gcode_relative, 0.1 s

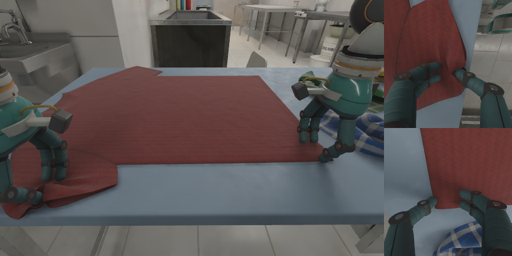R 489 -252 818, 1 0 -100, 100 0 1, 40, tips 0 -29 145, 12 28 147, -12 28 146. L 395 236 817, 0 0 -100, -100 0 0, 25, tips 0 22 144, 12 -20 145, -12 -21 145. Base. Head 0 34. Camera 196 0 1061, 83 0 -56, 0 -100 0

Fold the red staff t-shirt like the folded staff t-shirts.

T1 G91 G1 X0.0 Y0.0 Z0.0 A0.0 B0.0 C0.0 S39.3
T2 G91 G1 X0.0 Y0.0 Z0.0 A0.0 B0.0 C0.0 S40.7
T2 M100 (thumb) 0.0 0.9 0.3
